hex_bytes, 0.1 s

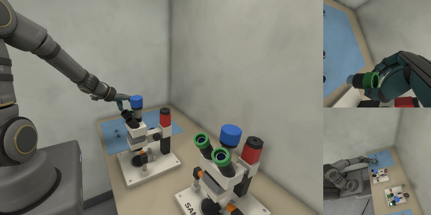R -144 328 622, 37 92 -13, 71 -19 68, 27, tips 11 19 104, 18 59 105, 4 58 105. Base. Camera 1284, 0 44 90, 100 1 0

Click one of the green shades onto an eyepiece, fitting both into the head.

7A17C579E81D81F8F5DAC80D8197F37F47F28007FF7FE7F4800800800
